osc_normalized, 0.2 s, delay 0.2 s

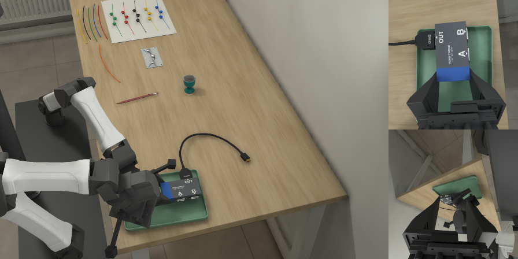R 256 -297 981, 34 37 -86, -80 60 -6, 60. L 373 -121 849, 47 6 -88, 1 -100 -6, 65. Camera 203 -1055 2068, 19 68 -70, 96 -27 0

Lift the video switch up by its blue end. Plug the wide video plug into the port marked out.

[0.000, 0.000, 0.000, 0.000, 0.000, 0.000, -0.60, 0.000, 0.000, 0.000, 0.000, 0.000, 0.000, -0.46]
